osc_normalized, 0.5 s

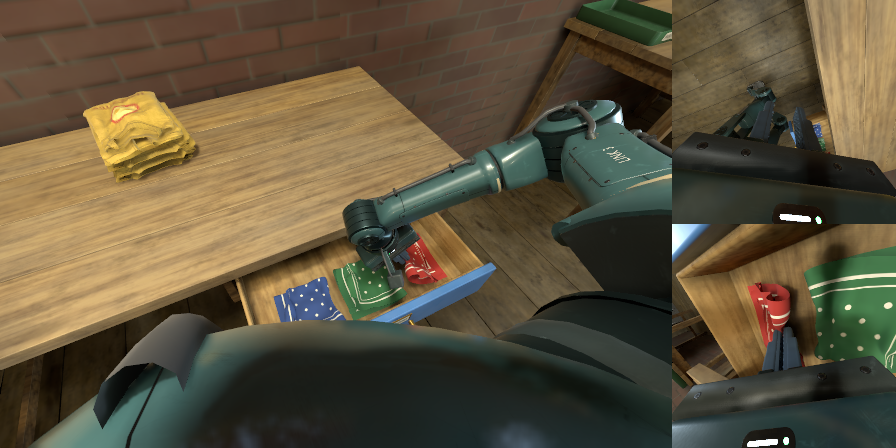R 353 -311 742, -1 -53 -85, 0 85 -53, 2. L 281 348 1094, 7 -5 -100, 83 -55 9, 29. Base. Head -25 52. Camera 97 -32 1305, 56 -26 -79, -42 -91 0

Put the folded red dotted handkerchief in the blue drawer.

[0.005, 0.009, -0.082, 0.055, 0.002, 0.000, 0.99, 0.000, 0.000, 0.000, 0.000, 0.000, 0.000, 0.48, 0.000, 0.000, 0.000, 0.000, 0.000]
